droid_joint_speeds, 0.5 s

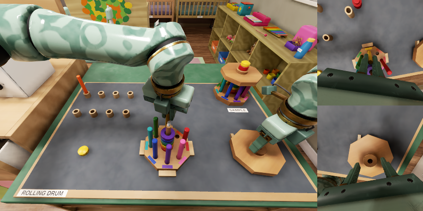R joints 125 73 -115 132 -118 99 4, 392 -302 74, 0 1 -100, 41 -91 -1, 60. L joints 119 11 -98 104 -113 93 41, 457 -29 126, 16 -7 -98, -41 -91 0, 13. Torso joints 226. Base. Head 0 46. Camera 196 0 440, 69 0 -73, 0 -100 0

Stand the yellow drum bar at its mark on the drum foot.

[0.00, 0.00, 0.00, 0.00, 0.00, 0.00, 0.00, 0.45, -0.05, 0.00, -0.03, 0.01, -0.04, -0.04, 0.03, 1.00, 0.000, 0.000, 0.000, 0.000, 0.00, 0.00]
